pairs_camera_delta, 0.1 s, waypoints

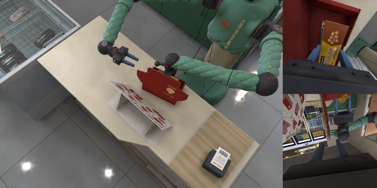R -41 -190 1455, 88 45 -16, 47 -74 47, 40. L 168 -106 1595, -5 43 90, 47 -79 40, 57. Base. Camera 1499, 5 -43 -90

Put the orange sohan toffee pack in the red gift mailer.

R: position x=-1 y=+0 z=+1 rotation rx=-0.2 ry=-0.3 rz=+0.2 | L: position x=-1 y=+9 z=+7 rotation rx=-0.1 ry=+0.2 rz=+0.6 grip=-11 | base forward=+0 left=+0 turn_left=+0.1
